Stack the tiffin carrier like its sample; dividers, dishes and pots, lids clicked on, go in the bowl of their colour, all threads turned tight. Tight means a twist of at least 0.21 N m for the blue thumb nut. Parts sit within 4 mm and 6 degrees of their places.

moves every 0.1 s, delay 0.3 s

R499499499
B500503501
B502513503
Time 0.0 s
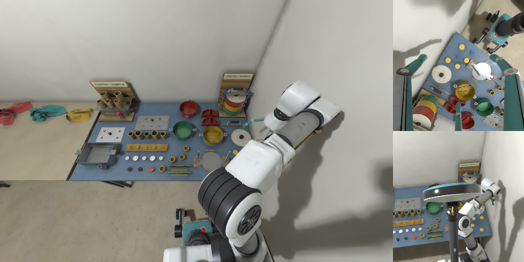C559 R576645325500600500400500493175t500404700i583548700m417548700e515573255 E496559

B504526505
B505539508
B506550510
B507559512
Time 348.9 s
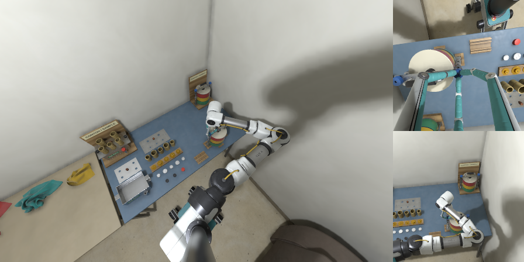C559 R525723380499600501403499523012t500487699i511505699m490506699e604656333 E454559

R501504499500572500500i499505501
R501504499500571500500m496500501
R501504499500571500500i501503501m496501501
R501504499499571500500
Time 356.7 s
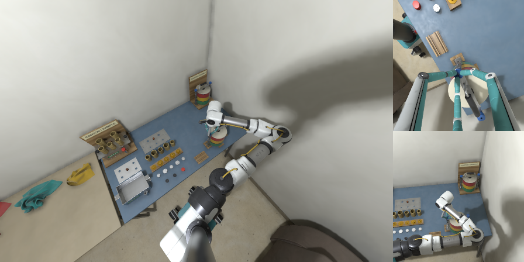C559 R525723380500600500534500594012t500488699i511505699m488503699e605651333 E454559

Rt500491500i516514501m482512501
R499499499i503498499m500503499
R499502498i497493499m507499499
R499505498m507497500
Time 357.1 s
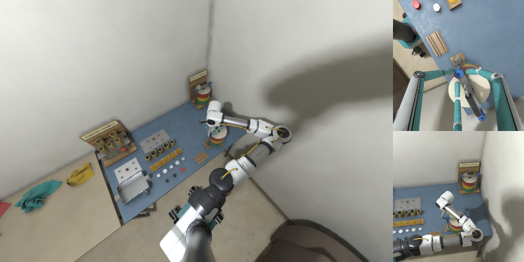C559 R526723379500600500534500594048t500475700i526520700m471514700e604651332 E454559

R499506498i498497500
R499506498
R500504498i499499500m501500500
R500503499
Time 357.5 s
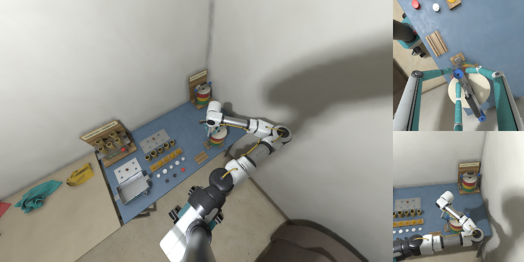C559 R525724379500600500534500594040t500474700i523514699m477513700e604651332 E454559

hold
hold
hold
Rt500503500i498498500m503498500
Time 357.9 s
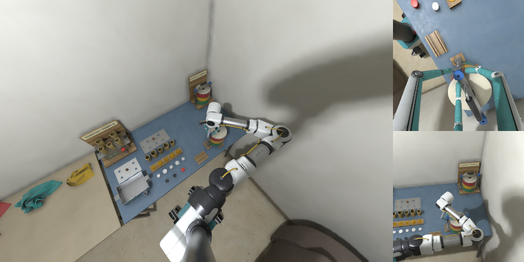C559 R525726379500600500534500594039t500474700i522513700m478513700e604651332 E454559

Rt500505500i496497500m505497500
R500499498500501500500t500505500i496498500m505497500
Rt500505500i496498500m505497500
Rt500502499i498499499m502499499
R499499499500502500500t500511496i487493495m513492495
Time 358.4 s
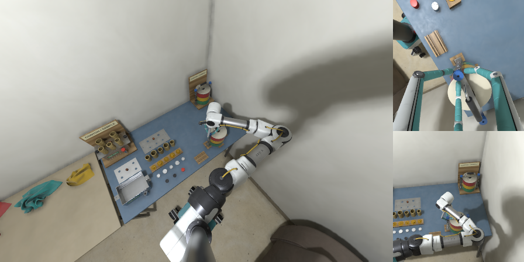C559 R525726379500600500535500594029t500479700i519510699m482510700e604651332 E454559

R499499499500507500500t500520493i476486490m525486489
R500498499501513500500t500529489i465480483m536479482
R500498499501518500500t500533486i460478479m541476477
R500498499501520500500t500531487i461480480m539476478
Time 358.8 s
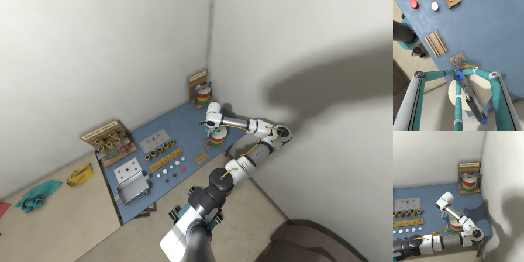C559 R525726379500600499537501593021t500483698i515508698m485508699e604651332 E454559

R500498499500521500500t500529488i461483481m536476480
R500498499500520500500t500528489i461485482m534475481
R499498500500515500500t500527489i461487482m532474481
Ri460489483m530473482
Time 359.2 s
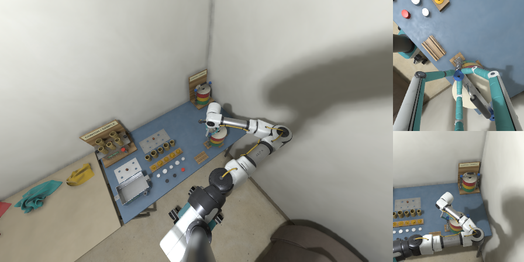C559 R525726379500600500557500582020t500484698i517504698m489511698e604650332 E454559

Rt500526490i460491483m529472482
hold
hold
R500498499500507500500e500503500
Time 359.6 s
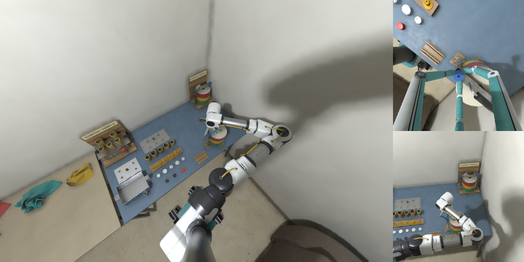C559 R525726379500600500567500574020t500484698i516505698m488511698e604650333 E454559

R500498499500514500500i460491483m529471482
R500498499500519500500
R500498499500519500500i459492483
R500498499500514500500
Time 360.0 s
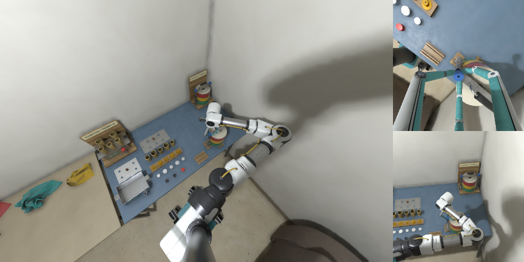C559 R525727379500600500571500570020t500484698i516505698m488510698e604651333 E454559

Ri459493483m529470482
hold
Ri459494483
Ri459494483m529469481
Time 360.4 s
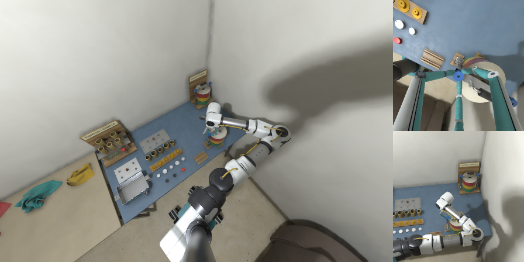C559 R525727379500600499582500557020t500484698i516505698m487510699e604651333 E454559

R500498499500502500500
R500498499500508500500t500525490i459495483m529469481
R500498498500514500500
R500498498501519500500
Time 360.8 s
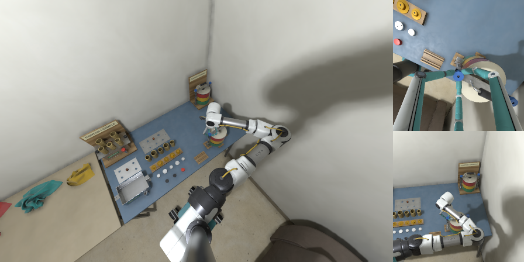C559 R525727379500600499583500556020t500484698i515507698m486509699e604651333 E454559

R501498498501520500500
R501498498500515500500t500526490i459494482m531469480
hold
hold
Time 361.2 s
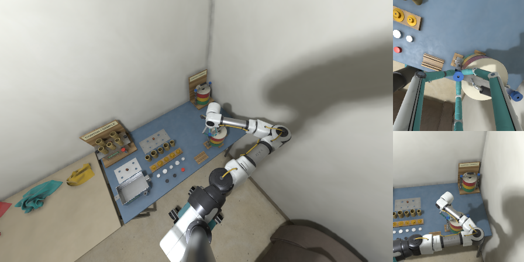C559 R525727379500600500591500541020t500484698i514507698m486509699e604651333 E454559

hold
R500498498501509500500
R500498498501516500500
R500498498500522500500e501504499
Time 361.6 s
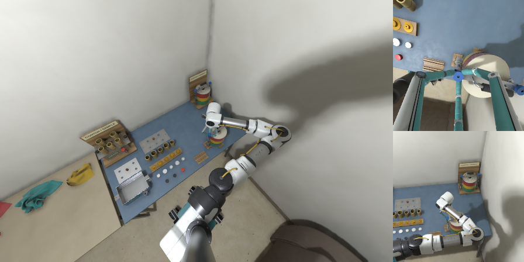C559 R525727379500600499594500535020t500484698i515507698m486509699e604651333 E454559

R500498498500523500500i458496482m531468479
R500498498500517500500
Ri486483493m527467481
Rt500525491i490483494m524467483
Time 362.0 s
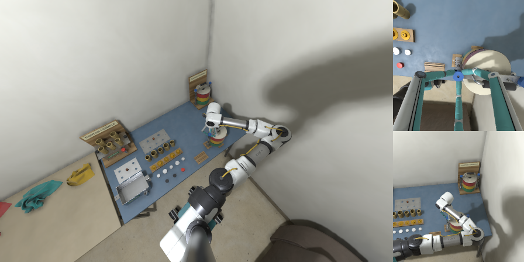C559 R525727379500600499599500515019t500483698i497516694m489509698e604652333 E454559

Rt500523492i493483495m521468484
Rt500521493i496484496m518470486
R499498501500502502500t500516495i496492497m517484491
R499498501500497502500t500506498i499496499m504493497
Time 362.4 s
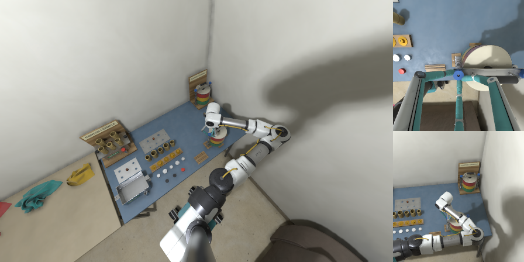C559 R525727379502600500600498509018t500482698i499515695m489509698e603652334 E454559

R499498501500492502500t500500499i500501500m499500500
R499499501500492502500t500499500i501500500m499500500
R499498500t500499500i503500500m499500500
R499493500t500498500i504500500m499500500
R499485499t500494500i511501501m494502500
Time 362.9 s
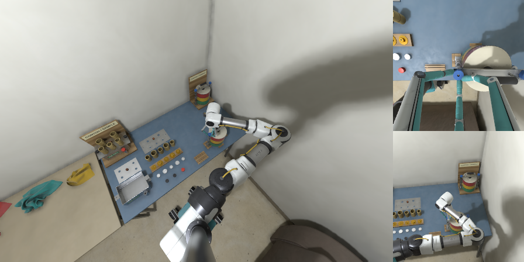C559 R525727379501600500599499515022t500481698i498516695m487510698e604652333 E454559

R499474499t500492501i519504503m490504501
R499465498t500495501i521499503
R500458498i513497503m496501501
R500455498i505496501
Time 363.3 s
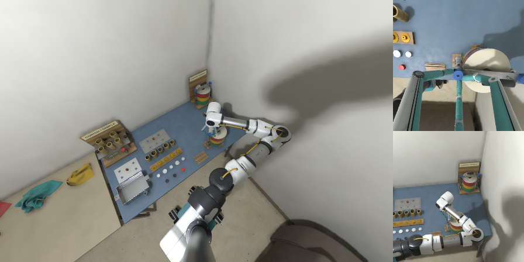C559 R525724379500600500599500517030t500476698i507517696m483512699e604651332 E454559

R500454499
R499456498i500499500
R499463498i500499500
R499472498
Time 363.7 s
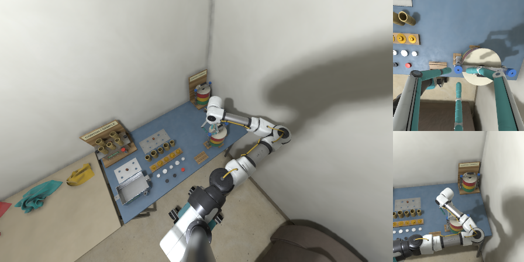C559 R525710379500600500599500517042t500473699i523515699m477514700e603651333 E454559

R500484499
hold
hold
hold
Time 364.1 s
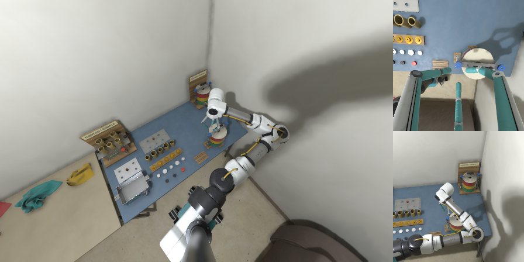C559 R525699379500600500599500517042t500473699i524514699m477514700e601651336 E454559

hold
hold
hold
hold
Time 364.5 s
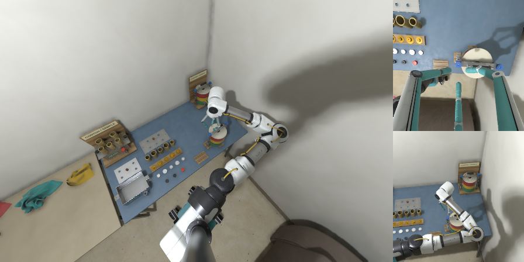C559 R525698379500600499599500517042t500473699i524514699m477514700e601651336 E454559

hold
hold
hold
hold
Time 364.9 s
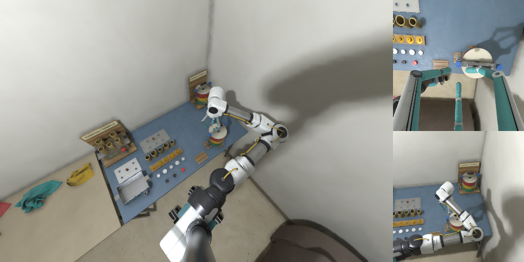C559 R525698379500600499599500517042t500473699i524514699m477514700e601651336 E454559

hold
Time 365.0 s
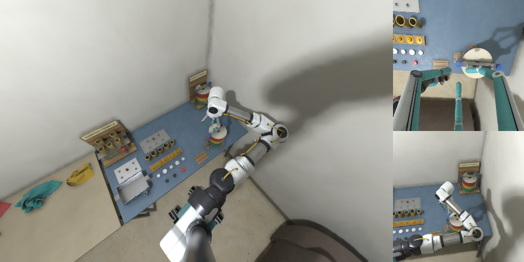C559 R525698379500600499599500517042t500473699i524514699m477514700e601651336 E454559

R500498498
done
